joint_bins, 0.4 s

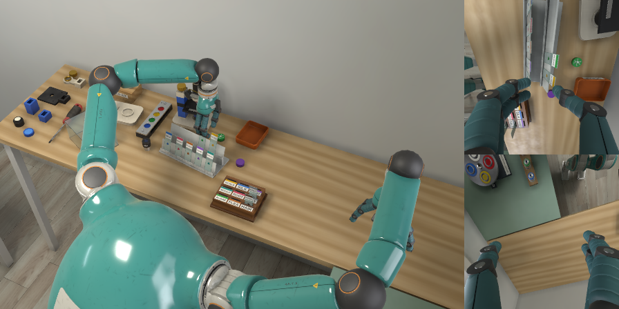R joints 20 128 22 88 -54 100 108, 435 -422 1080, 0 0 -100, 0 100 0, 126, tips 0 -75 146, 12 74 147, -12 74 147. L joints 130 75 -88 96 -70 91 58, 531 229 958, -1 -1 -100, 99 14 -1, 34, tips 0 26 146, 12 -25 146, -12 -25 147. Torso joints 367. Base. Camera -382 -601 2140, 53 43 -73, 63 -77 1

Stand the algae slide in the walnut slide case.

128 128 128 128 128 128 128 255 128 128 128 128 128 128 128 128 128 123 139 130 120 124 131 104 69 128 128 128 128 128 128 128 128 128 128 128 128 128
